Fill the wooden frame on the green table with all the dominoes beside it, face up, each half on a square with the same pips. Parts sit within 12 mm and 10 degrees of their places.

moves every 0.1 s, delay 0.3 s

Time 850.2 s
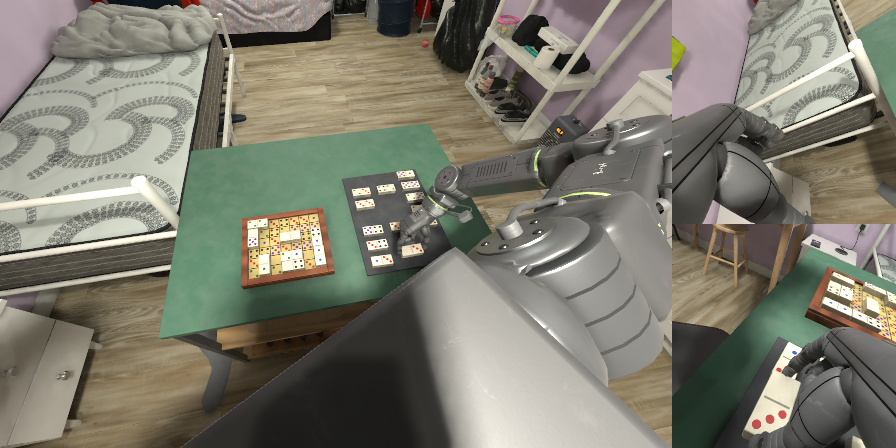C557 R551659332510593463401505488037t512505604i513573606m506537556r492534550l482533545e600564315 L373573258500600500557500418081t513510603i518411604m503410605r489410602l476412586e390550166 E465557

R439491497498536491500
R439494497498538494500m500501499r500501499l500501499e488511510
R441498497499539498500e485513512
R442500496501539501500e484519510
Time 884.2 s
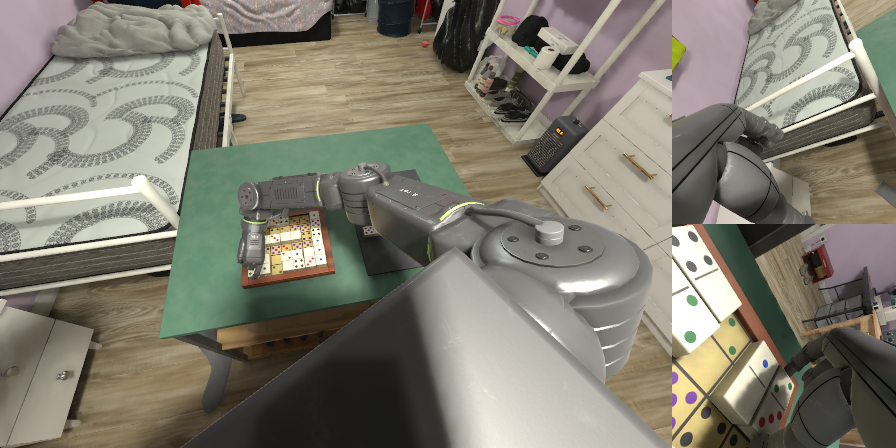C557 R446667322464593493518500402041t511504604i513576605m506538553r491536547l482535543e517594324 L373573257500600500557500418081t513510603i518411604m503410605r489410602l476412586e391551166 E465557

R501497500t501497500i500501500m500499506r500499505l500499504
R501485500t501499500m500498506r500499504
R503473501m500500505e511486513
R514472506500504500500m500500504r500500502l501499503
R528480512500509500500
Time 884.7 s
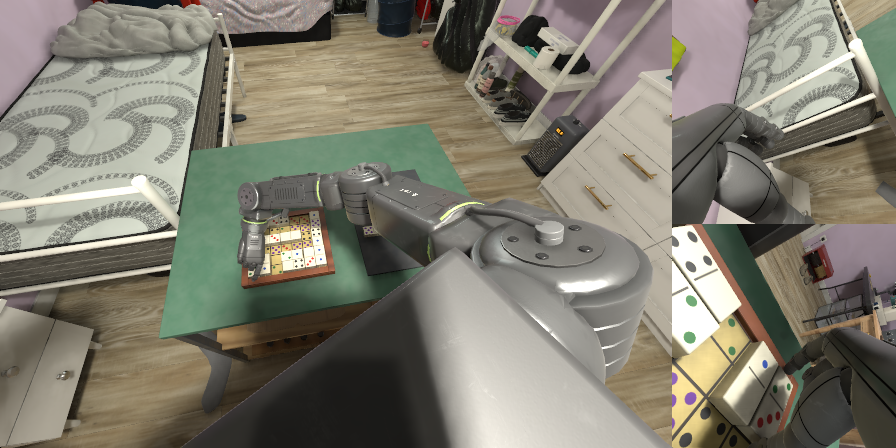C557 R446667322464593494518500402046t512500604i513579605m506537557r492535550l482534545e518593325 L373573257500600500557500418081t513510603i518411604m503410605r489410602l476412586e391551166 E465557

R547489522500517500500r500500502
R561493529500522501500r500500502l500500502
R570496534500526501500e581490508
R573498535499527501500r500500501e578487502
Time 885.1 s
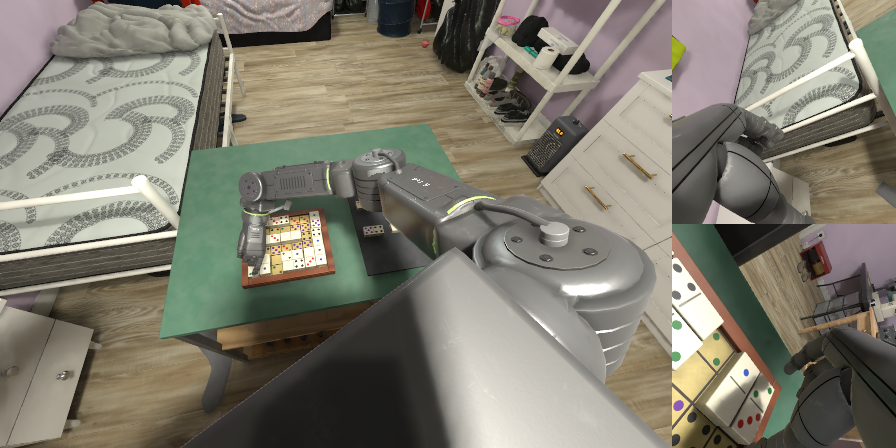C557 R454658326463593498509501400046t512500604i513579605m506536562r492534553l482533549e531589331 L373573257500600500557500418081t513510603i518411604m503410605r489410602l476412586e391551166 E465557

R573499535499527500500r500499501e573484496
R573500535499527500500e567484490
R573501536500527500500e561484486
R573502536500527500500e554484484
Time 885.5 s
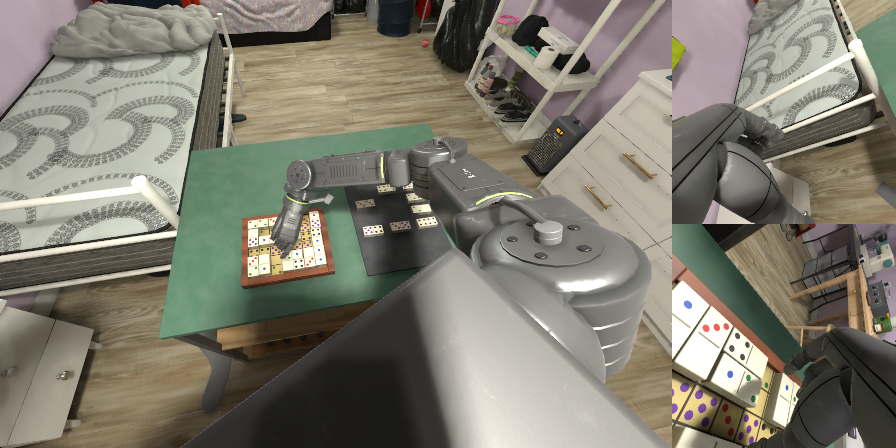C557 R474657337463593508481501402046t512500604i513579605m506536562r492534555l482533550e558585333 L373573257500600500557500418081t513510603i518411604m503410605r489410602l476412586e390551165 E465557

R573503536500526500500e548483483
R572503536500527500500e542484482
R572503536500527500500e535483484
R571504536500527500500
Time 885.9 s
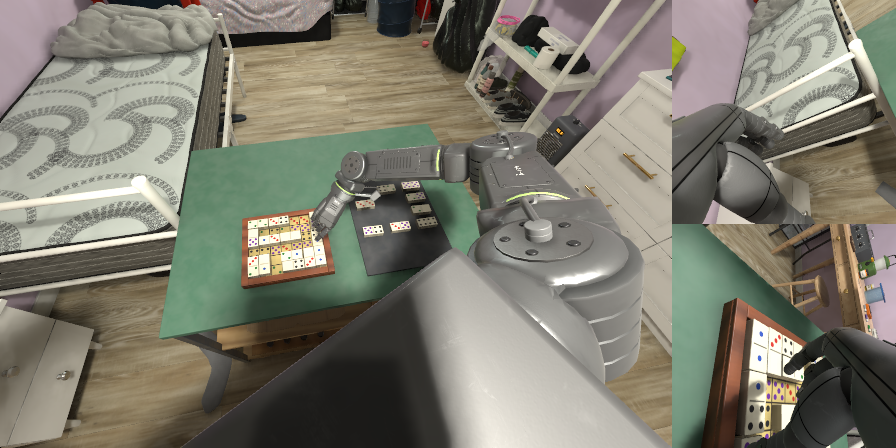C557 R503658352468593520447500415046t512500604i513579605m506536562r492533555l482533550e578579328 L373573257500600500557500418081t513510603i518411604m503410605r489410602l476412586e390551165 E465557

R572505536501527500500
R572505536501527500500
R572504536501527500500
R570503535500526500500
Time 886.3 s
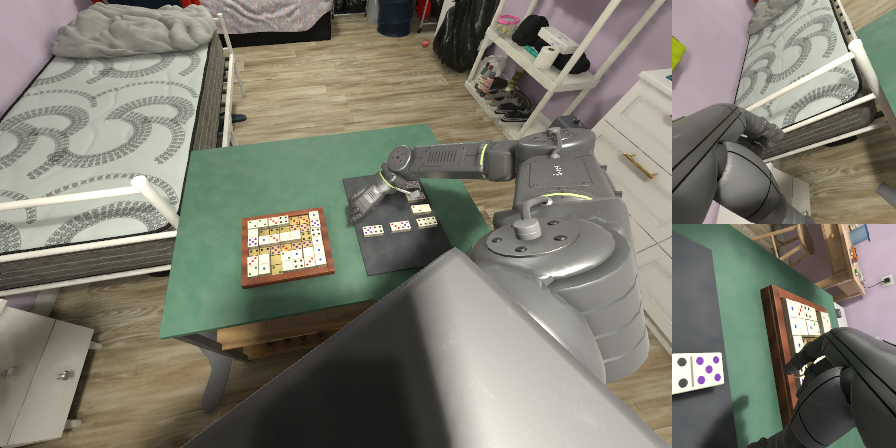C557 R528659365476593529423500436046t512500604i513579605m506536562r492533555l482533550e590574322 L373573257500600500557500418081t513510603i518411604m503410605r489410602l476412586e390550166 E465557

R567506534500525500500
R561511531500523500500e499517493
R550514525501520499500e496522494
R539513518500515499500e493523495
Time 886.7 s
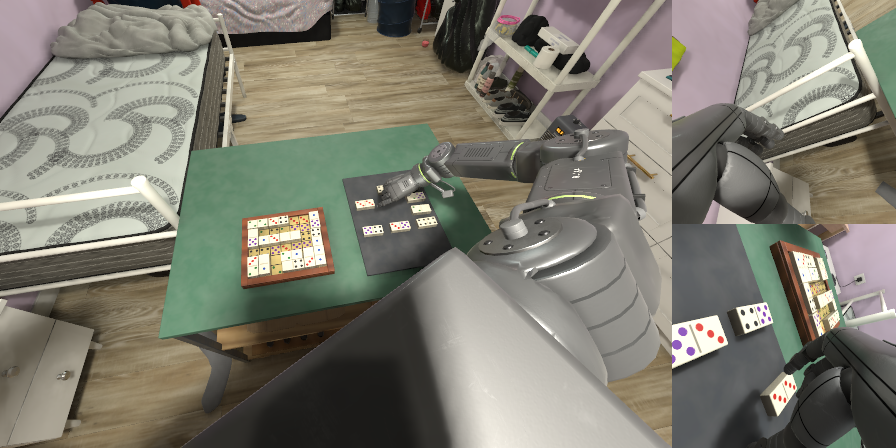C557 R552661378486593535407499464046t512500604i513579605m506536562r492533555l482533550e594573319 L373573257500600500557500418081t513510603i518411604m503410605r489410602l476412586e390550166 E465557

R523509510500509499500
hold
hold
hold
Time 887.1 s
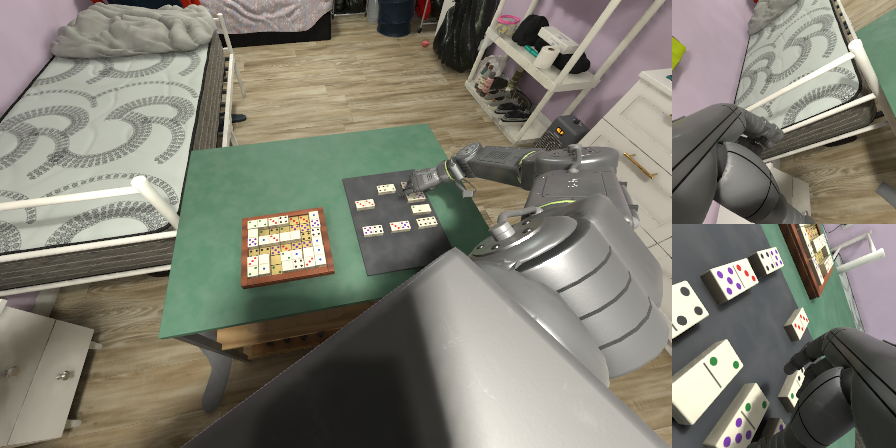C557 R568665386493593537402500483046t512500604i513579605m506536562r492533555l482533550e592580317 L373573257500600500557500418081t513510603i518411604m503410605r489410602l476412586e390550166 E465557

hold
hold
R500499499
hold
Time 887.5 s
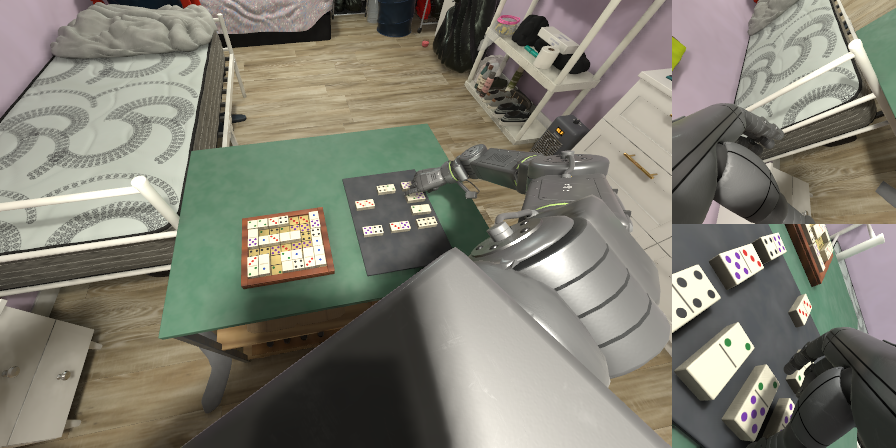C557 R568666386494593537401500484046t512500604i513579605m506536562r492533555l482533550e592581317 L373573257500600500557500418081t513510603i518411604m503410605r489410602l476412586e390550166 E465557

R499498498
hold
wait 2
R499507499
R499514498t500503500i500497500
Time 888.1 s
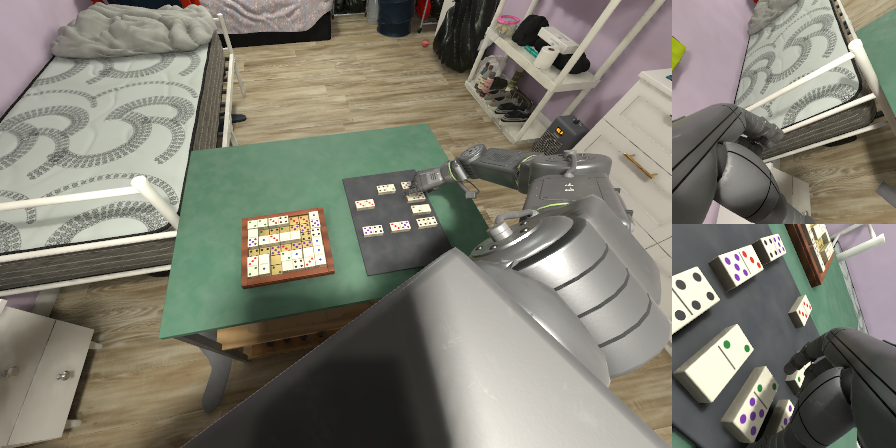C557 R568666386494593537401500484046t512500604i513579605m506536562r492533555l482533550e592580317 L373573257500600500557500418081t513510603i518411604m503410605r489410602l476412586e390550166 E465557

R499515498t500505500i500495500
R500510499t500505500i500495500e493514498
R501504499500501500500t500505500i500495500
Rt500501500i500499500
Rt501504500i501496500
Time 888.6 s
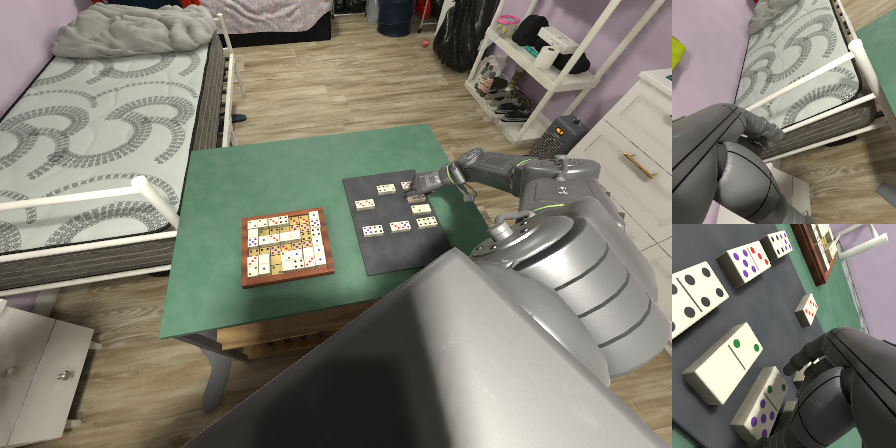C557 R568670385494593537401500484040t512503604i513575605m506536562r492533555l482533550e589584317 L373573257500600500557500418081t513510603i518411604m503410605r489410602l476412586e390550166 E465557

Rt502509500i501491500m500500498r500501498l500500498
Rt502513500i501487500m500500497r500500497l501500498
R500497499t501512500
R501483499t501514500i501486500m500500497r500500498l501500498
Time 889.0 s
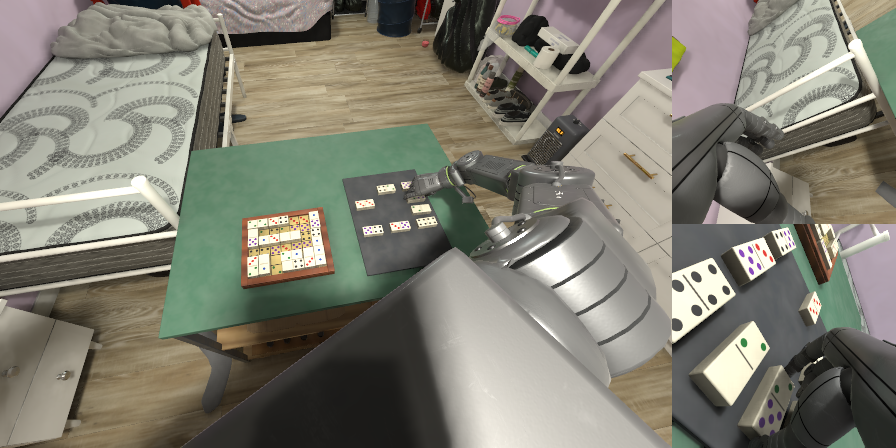C557 R568670385494593537401500484038t512505604i513574605m506536562r492534555l482533550e589586316 L373573257500600500557500418081t513510603i518411604m503410605r489410602l476412586e390550166 E465557

R499469499r500500498e520478493
R488466495m500500497r500500498l500500498e523475491
R473473490e518478493
R453483485m500500497r500500498l500500498e511481498
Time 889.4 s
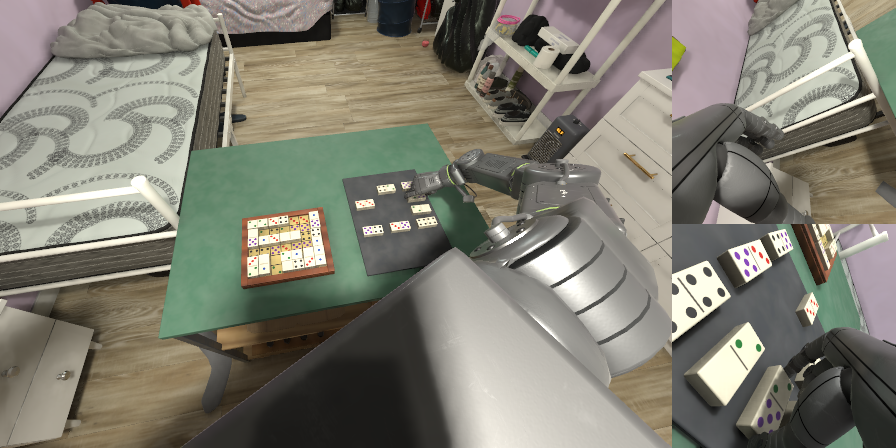C557 R568666385494593537401500484037t513505605i513573606m506537558r492534552l483533547e593582315 L373573257500600500557500418081t513510603i518411604m503410605r489410602l476412586e390550165 E465557

R438488480
R428492476500499501500
R425493475m500501498r500501498l500501499
R425495475
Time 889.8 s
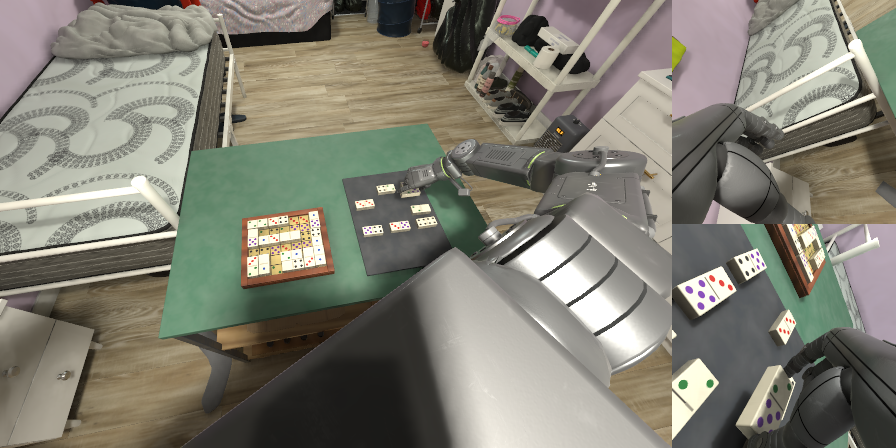C557 R554659381495593537401501484037t513505605i513573606m506537554r492533550l482533545e597574314 L373573258500600500557500418081t513510603i518411604m503410605r489410602l476412586e390550166 E465557

R425496475
R424497475
R424498475r500501499l500501499
R424500475500499501500
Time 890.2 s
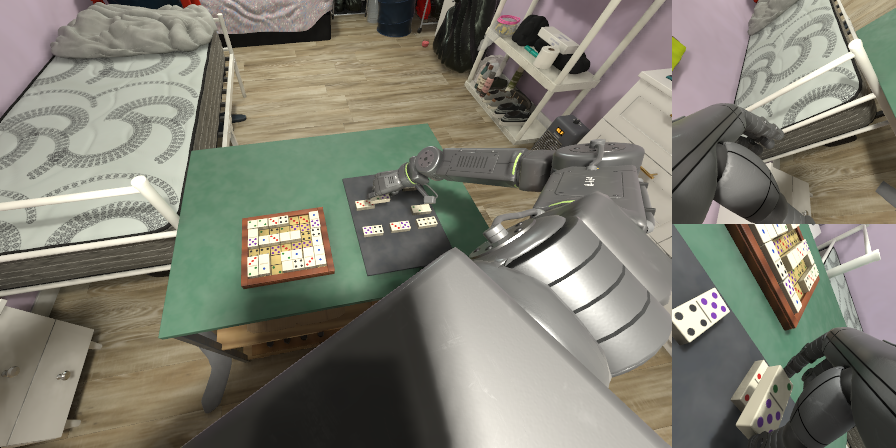C557 R525657372494593537401500484038t513505605i513573606m506538553r492534548l482534544e595575317 L373573257500600500557500418081t513510603i518411604m503410605r489410602l476412586e390550166 E465557

R425501475
R426502475
R427503476e455533508
R430506477501500500500
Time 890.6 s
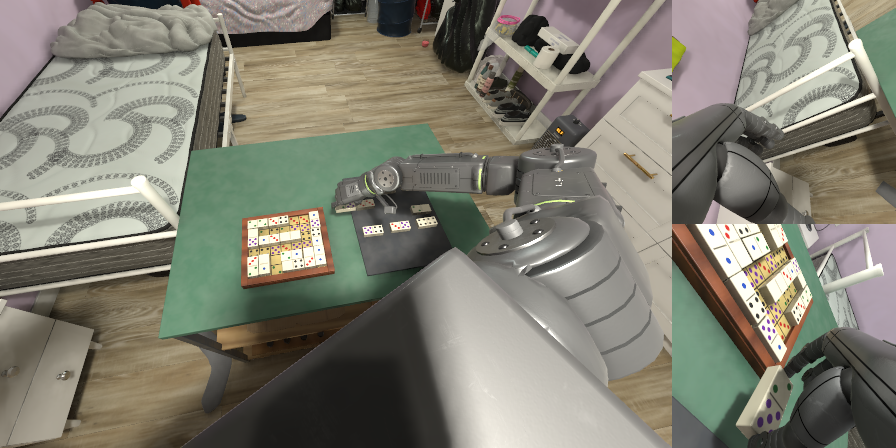C557 R502657364493593537402500483038t513505605i513573606m506538553r492535547l482535543e585583321 L373573257500600500557500418081t513510603i518411604m503410605r489410602l476412586e390550166 E465557

R436507479
R447509482
R461509486
R477507491
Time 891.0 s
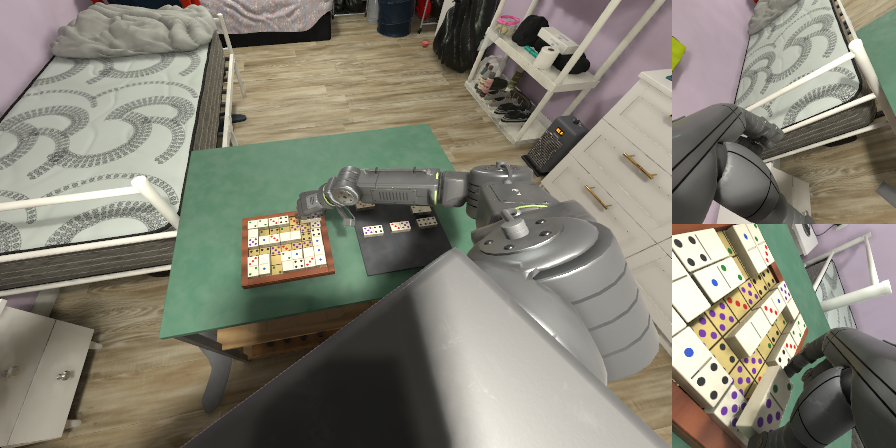C557 R475660355493593537402500482038t513505605i513573606m506538553r492535547l482535543e570595323 L373574257500600500557500418081t513510603i518411604m503410605r489410602l476412586e390551165 E465557

hold
hold
hold
hold
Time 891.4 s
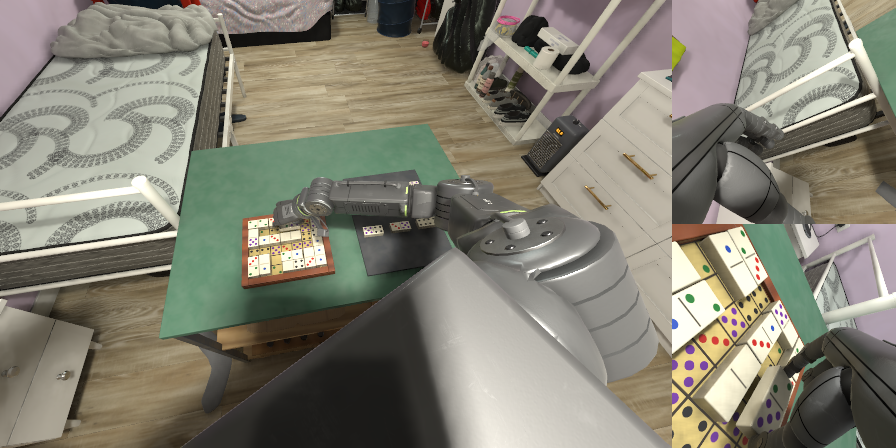C557 R467662353493593537402500482038t513505605i513573606m506538553r492535547l482535543e561600322 L373574257500600500557500418081t513510603i518411604m503410605r489410602l476412586e391551166 E465557

hold
R502500500
hold
R502500500
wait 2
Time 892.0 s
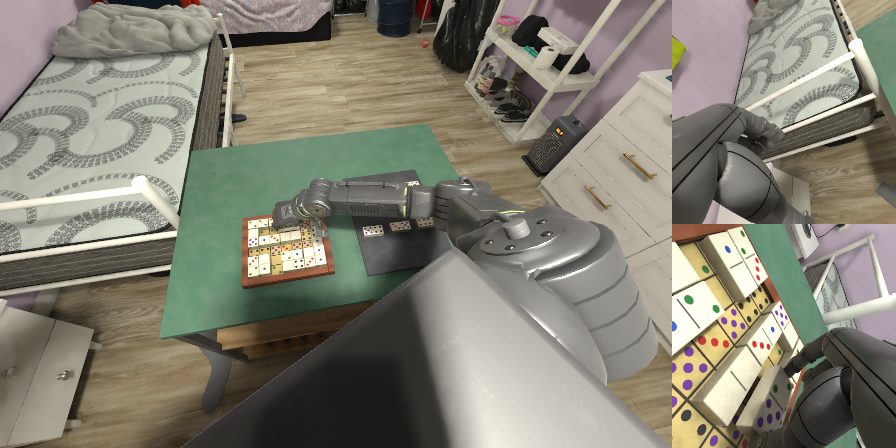C557 R467662353493593537402500482038t513505605i513573606m506538553r492535547l482535543e561600322 L373574257500600500557500418081t513510603i518411604m503410605r489410602l476412586e390551166 E465557

R501500500
R501501501499499500500
R501502501
R500502501
R500507500
R501512499t500510500i500490500r499501500
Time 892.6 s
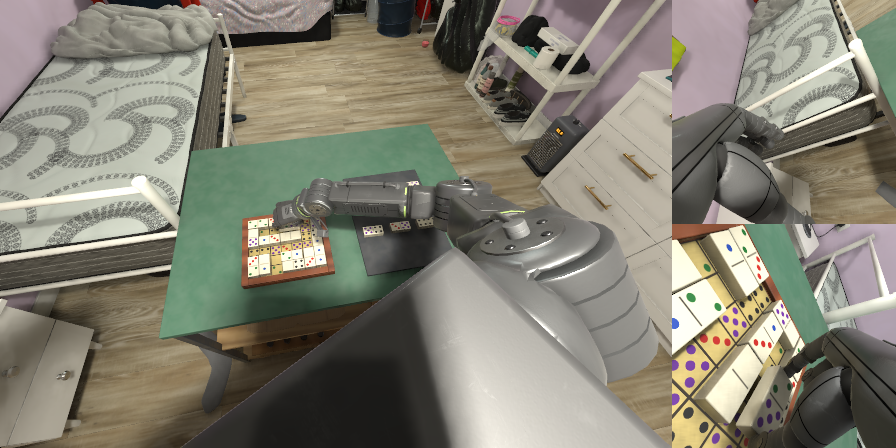C557 R467663353493593537402500482038t513505605i513573606m506538553r492535547l482535543e561600323 L373574257500600500557500418081t513510603i518411604m503410605r489410602l476412586e390551166 E465557

R501512499t500503500i500497500r500501500
R501508499t500499500i500501500r500499500
Rt500499500i500501500r500499500
R501501499t500498500i500502500
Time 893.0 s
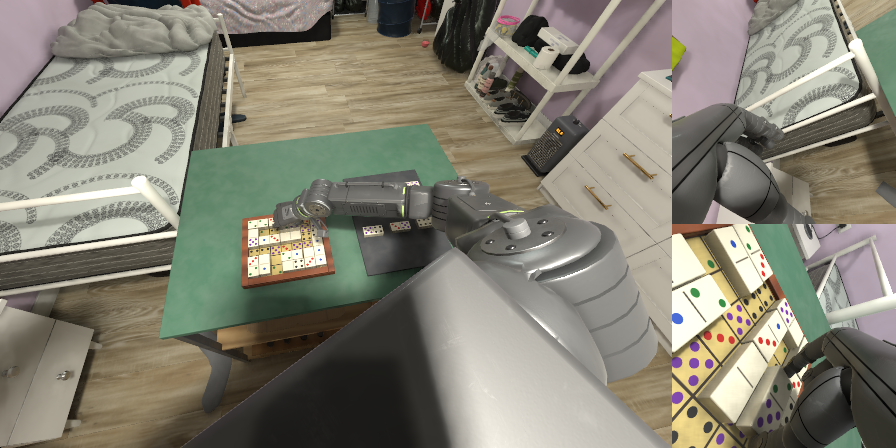C557 R467666353493593536402500482038t513505605i513573606m506538553r492536547l482535543e560601322 L373574257500600500557500418081t513510603i518411604m503410605r489410602l476412586e390551165 E465557

Rt500498500i500502500
Rt500497500i500502500
Ri500502500m500499503r500500502l500499502
R501497500i500502500m500499506r500499505l500499503
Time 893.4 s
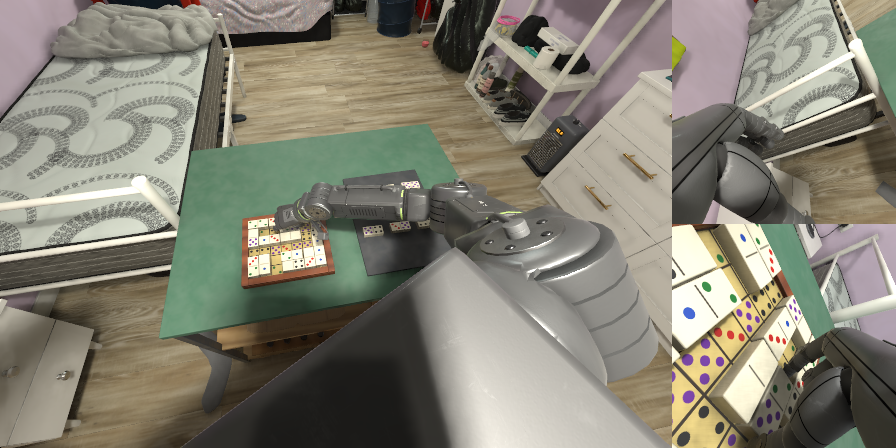C557 R467668353493593536402500482042t513502605i513576606m506538553r492535547l482535543e559601322 L373574257500600500557500418081t513510603i518411604m503410605r489410602l476412586e390551166 E465557

R501485500i500502500m500499507r500499504
R503472500m500500505l501499504
R514471502499501500500m500500504r500500502
R528479505l500499503
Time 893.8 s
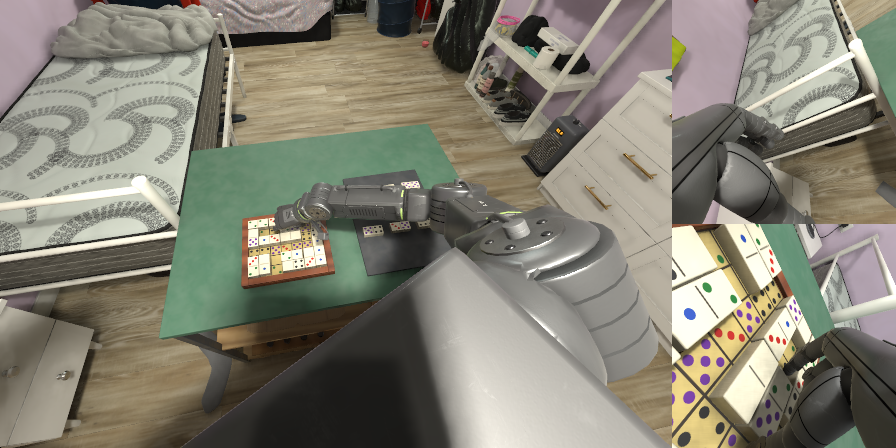C557 R467665353493593536402500482045t513500605i513578606m506536559r492534551l482534546e560601322 L373574257500600500557500418081t513510603i518411604m503410605r489410602l476412586e390551165 E465557

R549489509497501499500r500500502
R564494512497501499500r500500502
R574497514496501499500
R577498514496501499500
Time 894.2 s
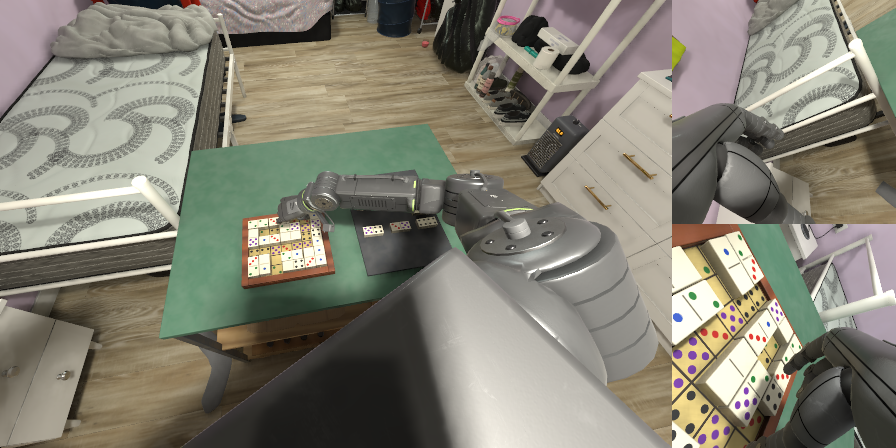C557 R475658355494593535402500482045t513500605i513579606m506536562r492534553l482532549e568595323 L373574257500600500557500418081t513510603i518411604m503410605r489410602l476412586e391551166 E465557

R578500514495501499500r500500501
R577501515496501499500
R577503515496501499500
R577503515496501499500
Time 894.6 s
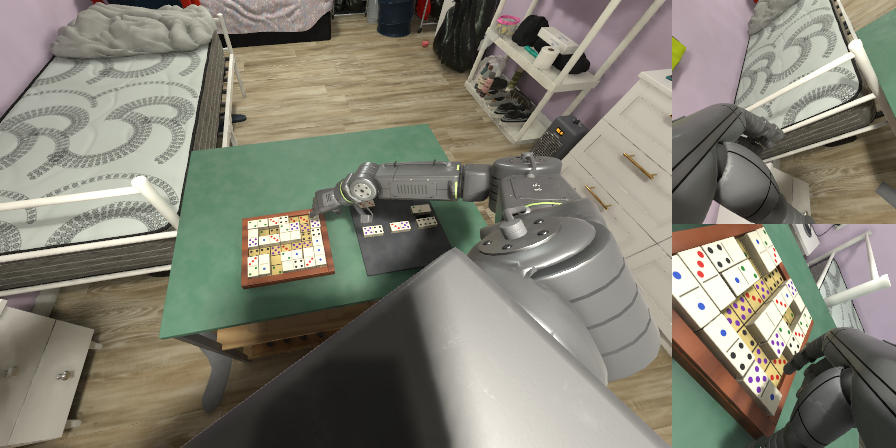C557 R501658359495595531401500483045t513500605i513579606m506536562r492534555l482532550e585583321 L373573257500600500557500418081t513510603i518411604m503410605r489410602l476412586e390551165 E465557

R577505514496502500500
R577505514496502500500
R576505514496501500500
R576504514496501499500
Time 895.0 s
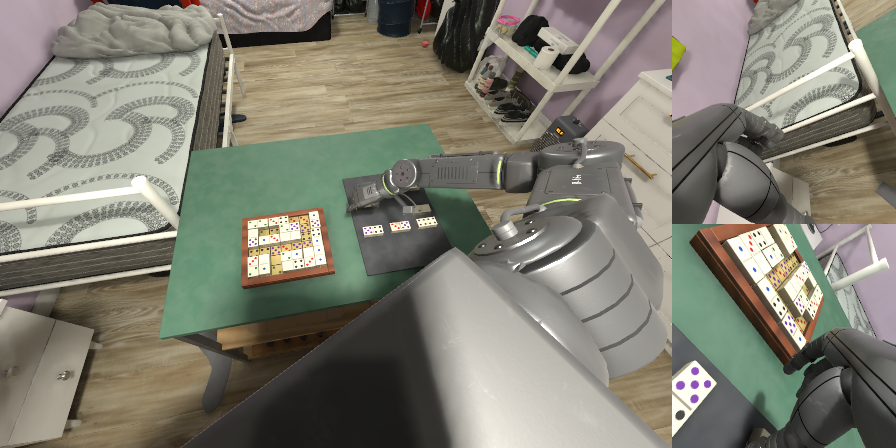C557 R531659365496597526401500485045t513500605i513579606m506536562r492534555l482532550e595574317 L373573257500600500557500418081t513510603i518411604m503410605r489410602l476412586e390551166 E465557

R572507513496501499500
R567511512497501499500
R554514509497501499500
R541513507e493515503
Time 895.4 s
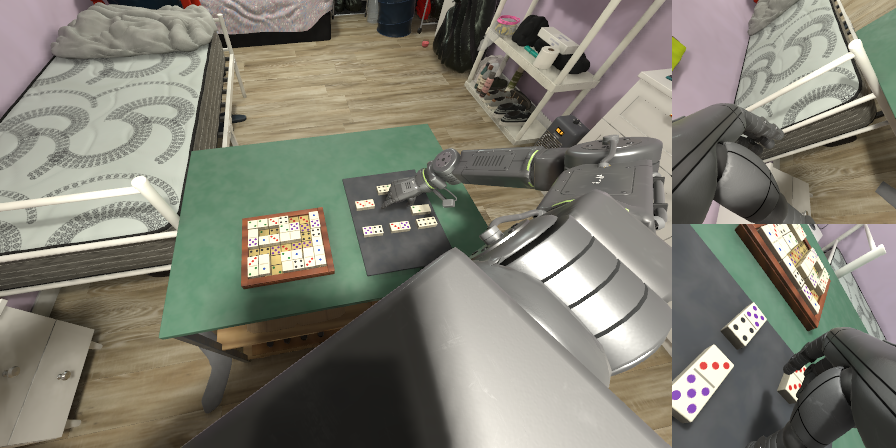C557 R557662370497598521401500487045t513500605i513579606m506536562r492534555l482532550e599571314 L373573257500600500557500418081t513510603i518411604m503410605r489410602l476412586e390551166 E465557

R524509503
hold
hold
hold
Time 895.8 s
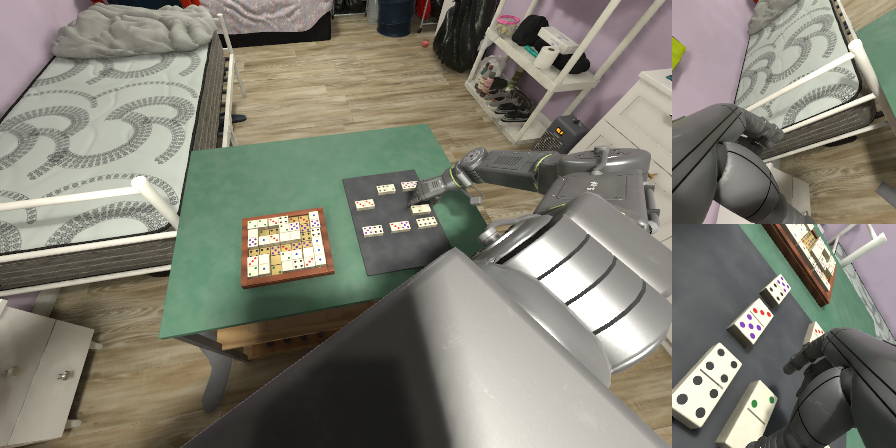C557 R570665373498598519401500488045t513500605i513579606m506536562r492534555l482532550e597575313 L373573257500600500557500418081t513510603i518411604m503410605r489410602l476412586e390550166 E465557

R500500499500500500500
hold
R499504500
R498510500
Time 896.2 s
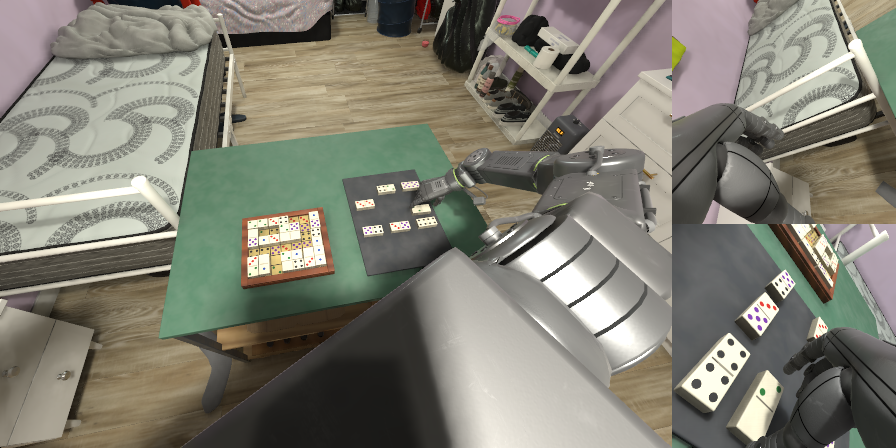C557 R570666373498598519401500488045t513500605i513579606m506536562r492534555l482532550e597576314 L373573257500600500557500418081t513510603i518411604m503410605r489410602l476412586e390550166 E465557

R498514500500499500500t500504500i500496500
R499512500
Rt500504500
R501502499t500504500i500497500
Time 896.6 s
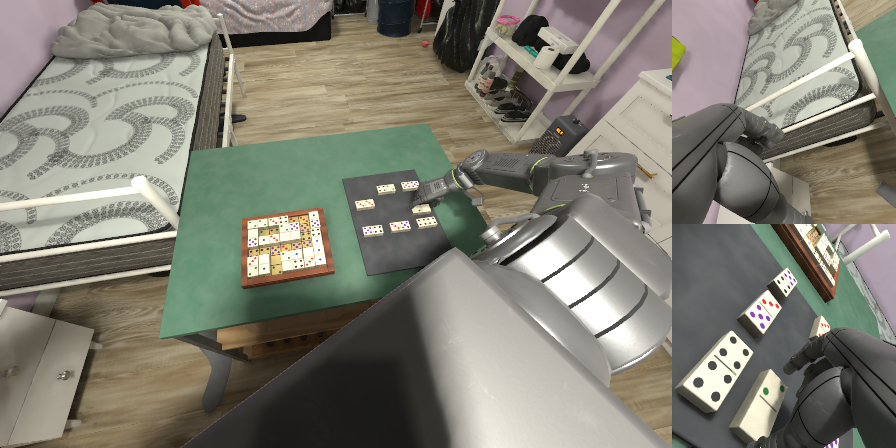C557 R570669373498598519401500487044t513501605i513578606m506536562r492534555l482532550e596579314 L373573257500600500557500418081t513510603i518411604m503410605r489410602l476412586e390550166 E465557

Ri500497500
Rt499500500i499500500
Rt500504500i500495500r500500499
Rt501510500i501491500m500500498r500500498l501501498
Rt501512500i501488500m500500497r500500497
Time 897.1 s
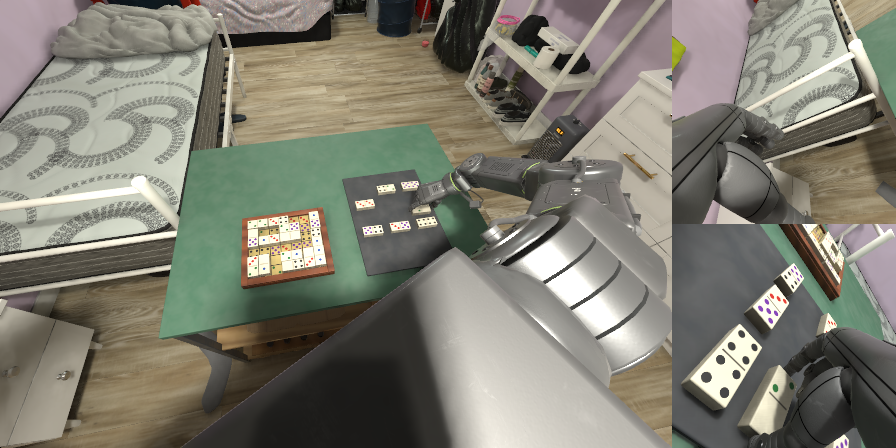C557 R570670373498598519401500487038t512505605i512574606m506536562r492534555l482532549e595581314 L373573257500600500557500418081t513510603i518411604m503410605r489410602l476412586e390550166 E465557

hold
R499499498t501513500i501488500m500500497r500500498l500500498
Rr500500498
Rm500500497r500500498l500500498
hold
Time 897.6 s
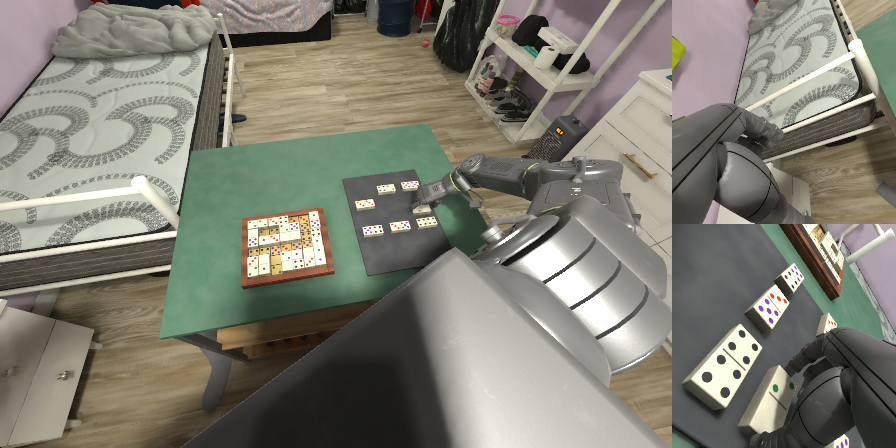C557 R570670373498598519401500487037t513506605i513573606m506536558r492534552l482533547e595581314 L373573257500600500557500418081t513510603i518411604m503410605r489410602l476412586e390550166 E465557

Rt501512499m500500497r500500498l500501498
hold
R500496500
R500482500i500487499m500501499r500501498l500501499
R498468499
R488467493500495500500
